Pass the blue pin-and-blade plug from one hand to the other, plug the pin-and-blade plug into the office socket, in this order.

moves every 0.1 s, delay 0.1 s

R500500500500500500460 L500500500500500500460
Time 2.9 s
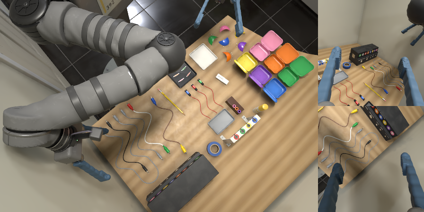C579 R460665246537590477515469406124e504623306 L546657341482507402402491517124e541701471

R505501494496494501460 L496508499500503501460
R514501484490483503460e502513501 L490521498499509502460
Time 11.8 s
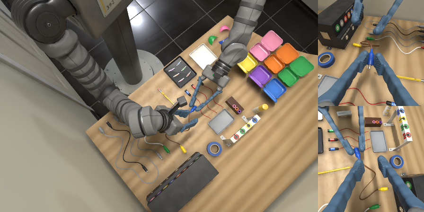C579 R530702279562577516559467427030e447714304 L535711289446544428426516565012e580633403

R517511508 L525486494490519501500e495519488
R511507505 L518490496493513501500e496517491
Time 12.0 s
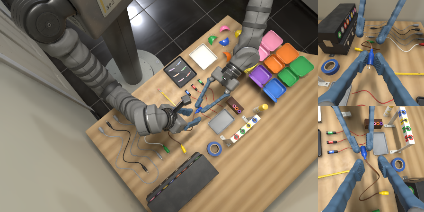C579 R534704280562577516559467427030e450714309 L541708287436539434436522574012e579635399

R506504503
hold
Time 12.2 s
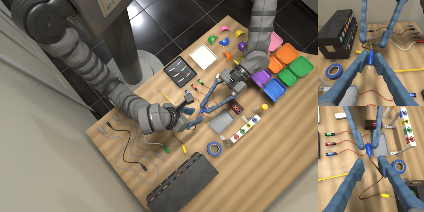C579 R535705281562577515559466427030e451715311 L543707287432537436440523577012e578636398

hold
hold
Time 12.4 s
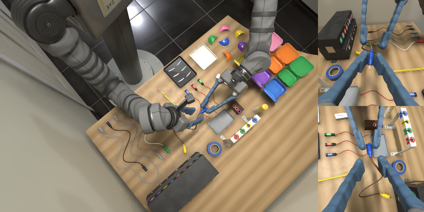C579 R536705281563577515559466427030e452715311 L543706287432537436441524577012e578637398

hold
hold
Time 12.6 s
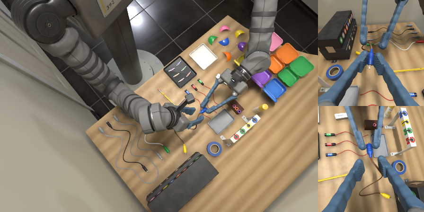C579 R536705281563576515559466427030e452715311 L543706287432537436441524577012e578637398

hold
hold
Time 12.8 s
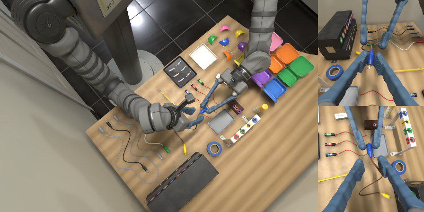C579 R536705281563576515559466427030e452715311 L543706287432537436441524577012e578637398

hold
hold
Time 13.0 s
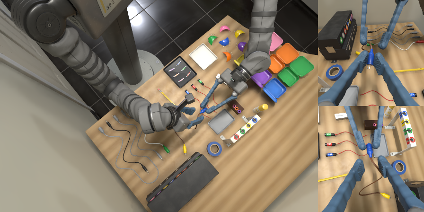C579 R536705281563576515559466427030e452715311 L543706287432537436441524577012e578637398

hold
hold
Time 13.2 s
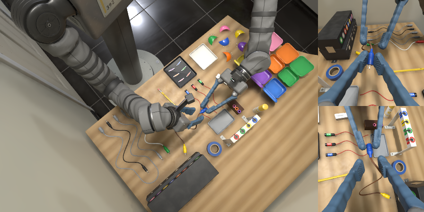C579 R536705281563576515559466427030e452715311 L543706287432537436441524577012e578637398

hold
hold
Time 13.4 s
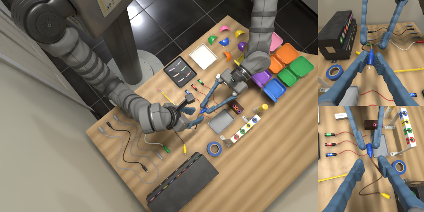C579 R536705281563576515559466427030e452715311 L543706287432537436441524577012e578637398

hold
hold
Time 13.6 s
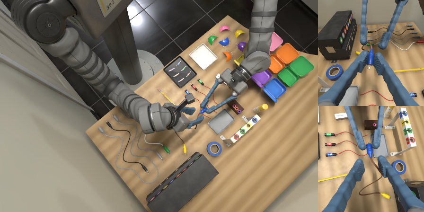C579 R536705281563576515559466427030e452715311 L543706287432537436441524577012e578637398

R504503502501501506496
R508506504502503511500
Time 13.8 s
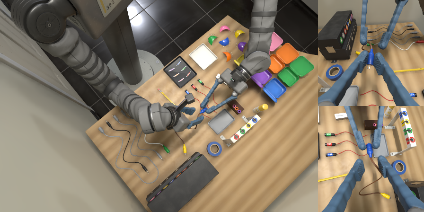C579 R536706281562577515559467427030e452714311 L543706287432537436441524577012e578637398

R511508505502504514500
R511508505502504513500
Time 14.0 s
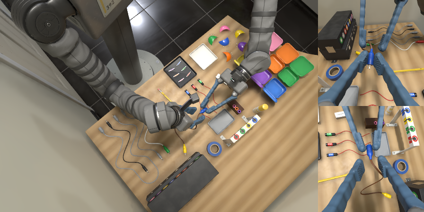C579 R537707282557581515560472425030e452713308 L543706286432537436441524577012e578637398

R510507504501503509500
R509506504
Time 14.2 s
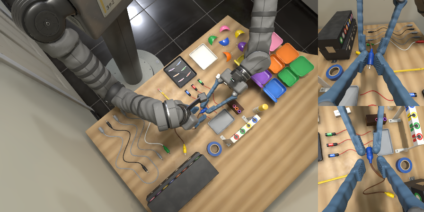C579 R540708283550585515560478423026e455710304 L543706286432537436441524577012e578637398

hold
hold
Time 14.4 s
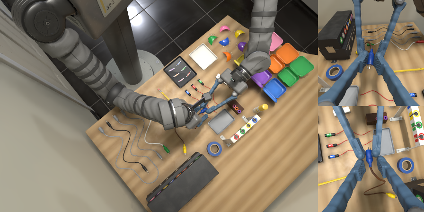C579 R541709283549586514560479423026e455710304 L543706287432537436441524577012e578637398

hold
hold
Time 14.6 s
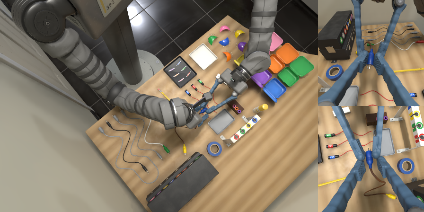C579 R541709284549586514560479423026e456710304 L543706286432537436441524577012e578637398

hold
R499499500500500500474
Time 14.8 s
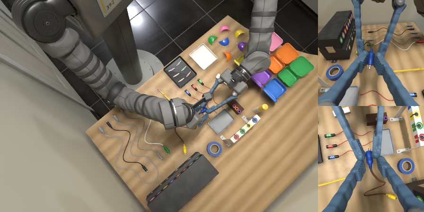C579 R541709284549586514560479423026e456710304 L543706286432537436441524577012e578637398

hold
hold
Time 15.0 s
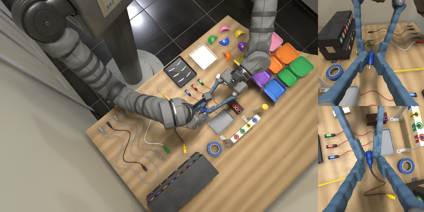C579 R541709284549586514560479423026e456710304 L543706287432537436441524577012e578637398

hold
hold
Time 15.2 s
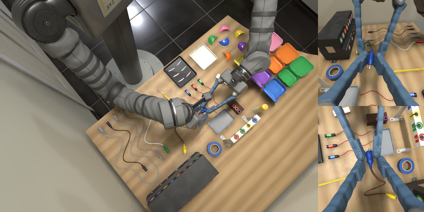C579 R541709284549586514560479423019e456710304 L543706287432537436441524577012e578637398

hold
hold
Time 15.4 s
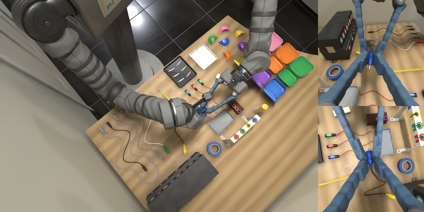C579 R541709284549586514560479423012e456710304 L543706286432537436440524577012e578637398

hold
L500500500500500500533
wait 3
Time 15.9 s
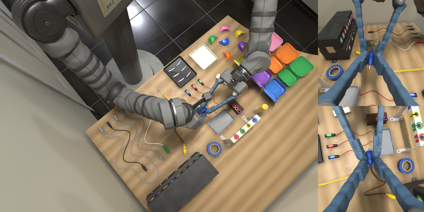C579 R541709284549586514560479423012e456710304 L543706286432537436441524577012e578637398

hold
hold
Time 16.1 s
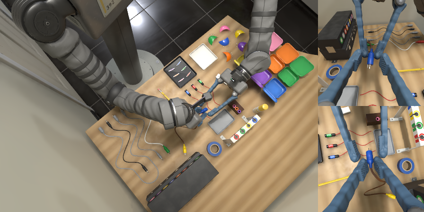C579 R541709284549586514560479423012e456710304 L543706286432537436440524577045e578637398

L506499505
L518496514e506503517
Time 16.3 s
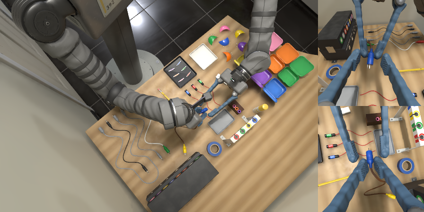C579 R541709284549586514560479423012e456710304 L543706287432537436441524577045e578637398

R499502498499504501500 L530495520501500498500e508503523
R496504493498512504500 L536496518503500496500e507498519
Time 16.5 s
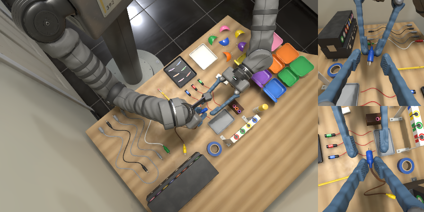C579 R540709283549586514560479423012e456710304 L548705290432537436440524577045e580638402

R492507487496521506500 L530497512504500495500
R488509482494529506500 L518498505
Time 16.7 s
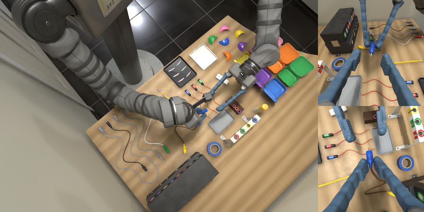C579 R540710282548587510555479419012e455710305 L552705292433539437441524577045e580638404

R484512476493534505500
R481514470491540504500
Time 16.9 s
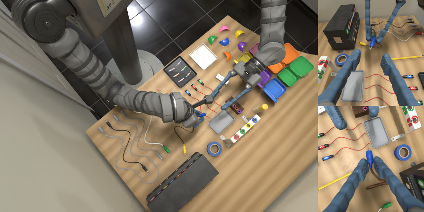C579 R538711279545589498541478411012e455711305 L555705293434542437441524578045e581636405

R476516462490543501500
R471519455488546497500
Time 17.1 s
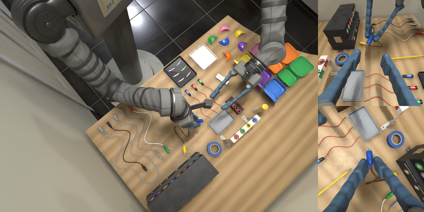C579 R535714274541590484519474405012e453713309 L555705293434542438442524578045e581636404

R465521451487545492500
R462523450487542488500
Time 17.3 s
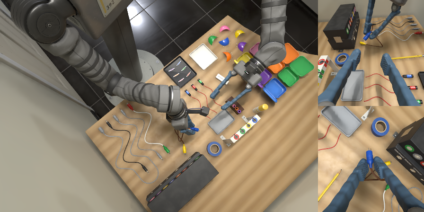C579 R530717266537587468493468405012e453715316 L555705293434542438442524578045e581636404

R460525451488537485500
R459527453490532481500
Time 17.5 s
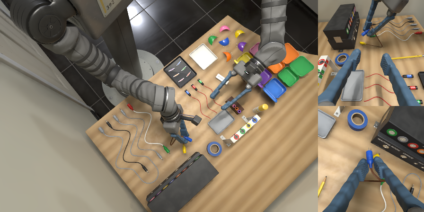C579 R523721258533582454469463412012e450718326 L555705293434542438442524578045e581636404

R461529456493527479500
R466531459495522476500
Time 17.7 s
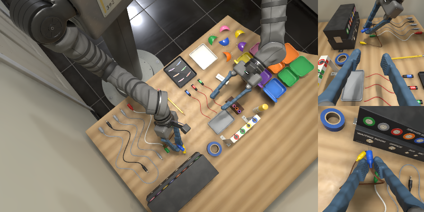C579 R516726250532576444449464422012e445721333 L555705293434542438442524578045e581636404

R476529465497517476500
R489525471500511478500
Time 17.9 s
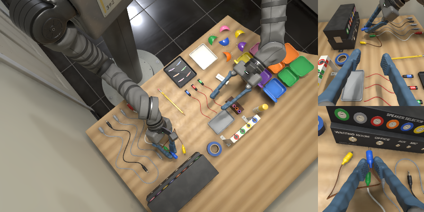C579 R511731243534570438435470430012e439722337 L555705293434542438441524578045e581636404

R497517480501507483500
hold
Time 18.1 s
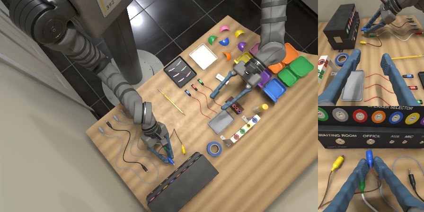C579 R509735238539566435428479434012e435723340 L555705293434542438441524578045e581636404

hold
hold
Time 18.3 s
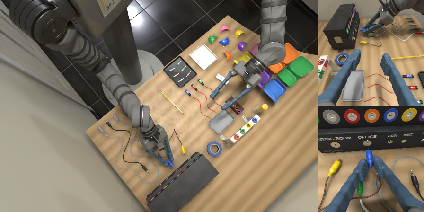C579 R509737236541564435425483436012e434723340 L555705293434542438442524578045e581636404

hold
hold
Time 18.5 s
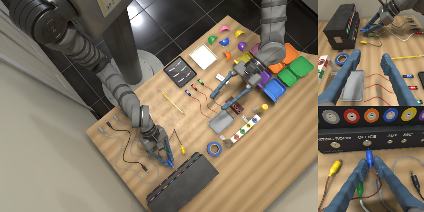C579 R509737236541564435425483436012e434723341 L555705293434542438442524578045e581636404

hold
hold
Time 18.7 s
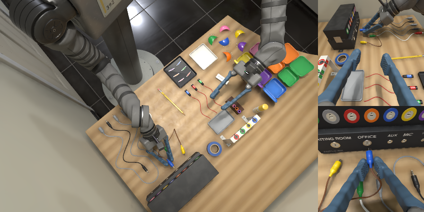C579 R509737236541564435425483436012e434723341 L555705293434542438442524578045e581636404

hold
hold
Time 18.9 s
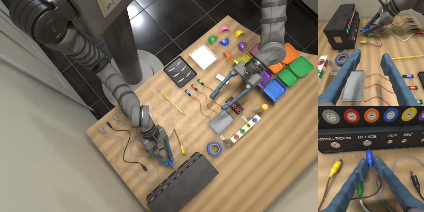C579 R509737236541564435425483436012e434723341 L555705293434542438442524578045e581636404

hold
hold
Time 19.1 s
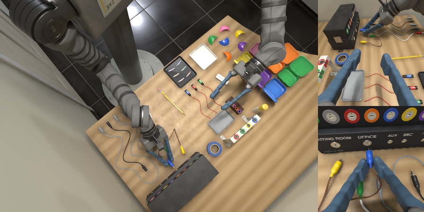C579 R509737236541564435425483436012e434723341 L555705293434542438442524578045e581636404

hold
hold
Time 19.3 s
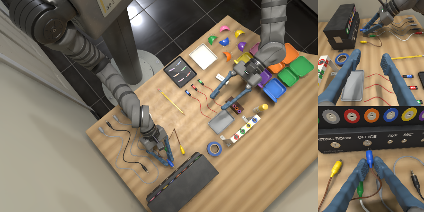C579 R509737236541564435425483436012e434723341 L555705293434542438442524578045e581636404

hold
hold
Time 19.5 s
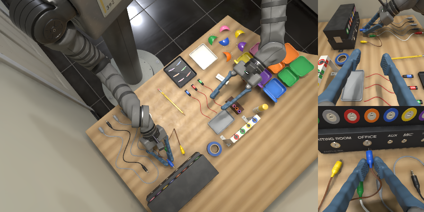C579 R509737236541564435425483436012e434723341 L555705293434542438442524578045e581636404

hold
hold
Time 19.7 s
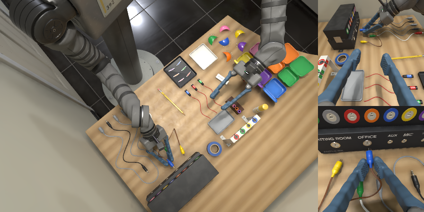C579 R509737236541564435425483436012e434723341 L555705293434542438442524578045e581636404

hold
hold
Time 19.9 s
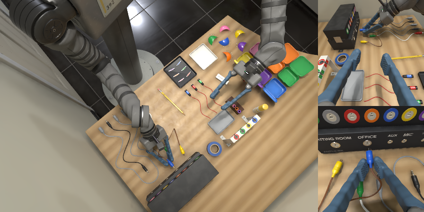C579 R509737236541564435425483436012e434723341 L555705293434542438442524578045e581636404

hold
hold
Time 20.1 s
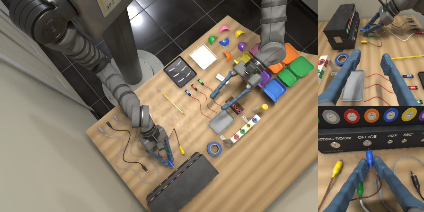C579 R509737236541564435425483436012e434723341 L555705293434542438442524578045e581636404

hold
hold
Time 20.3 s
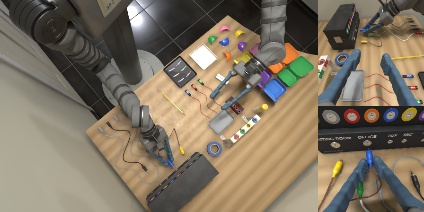C579 R509737236541564435425483436012e434723341 L555705293434542438442524578045e581636404

hold
hold
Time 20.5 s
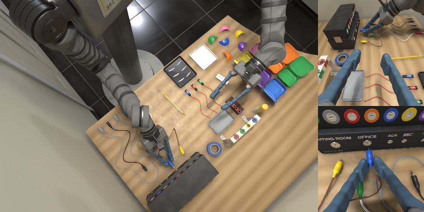C579 R509737236541564435425483436012e434723341 L555705293434542438442524578045e581636404

hold
hold
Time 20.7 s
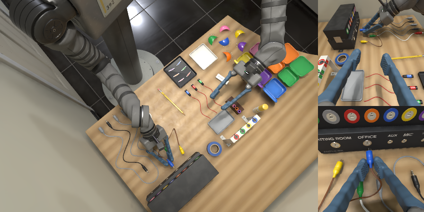C579 R509737236541564435425483436012e434723341 L555705293434542438442524578045e581636404

hold
hold
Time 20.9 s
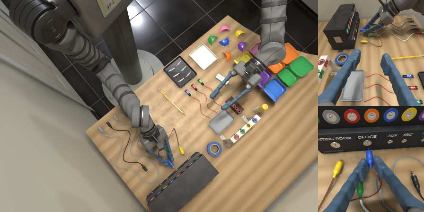C579 R509737236541564435425483436012e434723341 L555705293434542438442524578045e581636404

hold
hold
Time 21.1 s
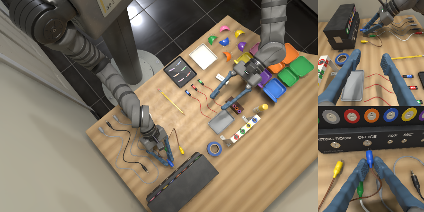C579 R509737236541564435425483436012e434723341 L555705293434542438442524578045e581636404

hold
hold
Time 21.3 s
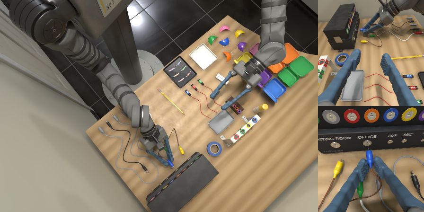C579 R509737236541564435425483436012e434723341 L555705293434542438442524578045e581636404

hold
hold
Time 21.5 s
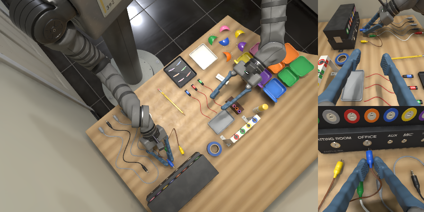C579 R509737236541564435425483436012e434723341 L555705293434542438442524578045e581636404

hold
hold
